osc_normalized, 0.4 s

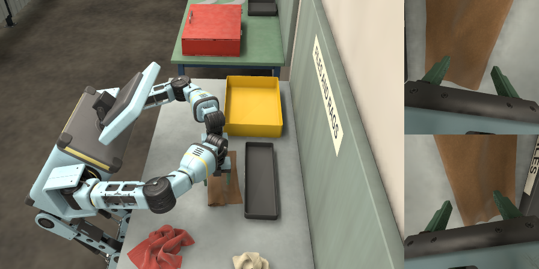R 579 -56 48, 1 -1 -100, 99 14 1, 81. L 561 97 45, 0 0 -100, -99 -13 0, 81. Base. Camera 650 -1172 1276, -8 75 -65, 100 9 -3

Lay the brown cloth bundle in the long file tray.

[-0.010, -0.004, -0.164, 0.000, 0.000, 0.000, -0.48, -0.015, -0.002, -0.156, 0.000, 0.000, 0.000, -0.47, 0.000, 0.000, 0.000]
